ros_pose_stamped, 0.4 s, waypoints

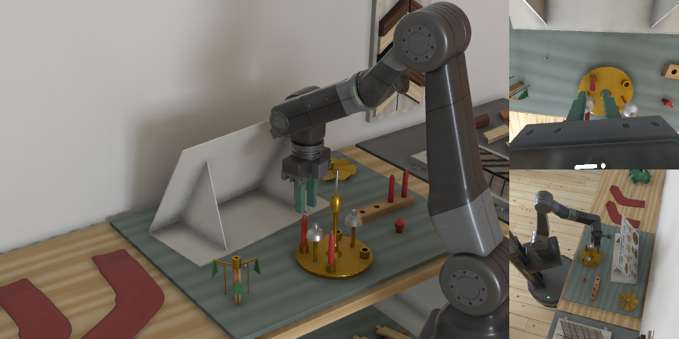R 466 -154 961, 0 0 -100, -26 -96 0, 29. Camera -128 1289 1806, 40 -80 -44, -90 -44 -1
pose: {position: {x: 0.4664, y: -0.1540, z: 0.9608}, orientation: {x: -0.991, y: 0.132, z: 0.001, w: 0.000}}
gripper: {position: 0.0285}

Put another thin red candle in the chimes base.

pose: {position: {x: 0.4424, y: -0.2211, z: 1.0162}, orientation: {x: -0.972, y: 0.236, z: 0.000, w: 0.001}}
